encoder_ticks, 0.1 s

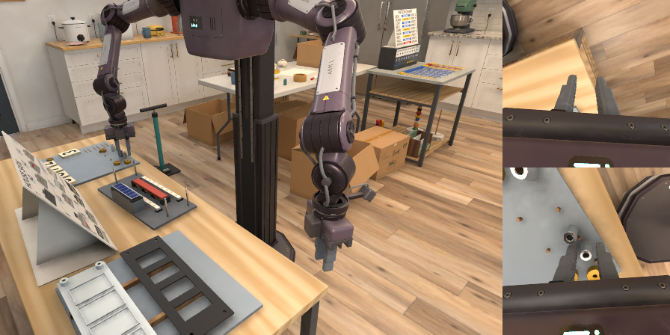R joints 47 73 -103 99 -37 -19 51, 289 -374 34, 0 0 -100, -85 53 0, 26. L joints 65 69 -104 51 -55 15 46, 399 623 117, 0 0 -100, 54 84 0, 26. Torso joints 851. Base. Camera 913 873 618, -67 -59 -46, -66 76 -1
2588,2875,877,3177,1628,1832,2625,26,2791,2829,868,2632,1428,2215,2566,26,851,0,0,2048

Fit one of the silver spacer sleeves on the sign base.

2589,2876,878,3177,1625,1833,2625,0,2791,2828,868,2630,1427,2215,2566,26,851,0,0,2048
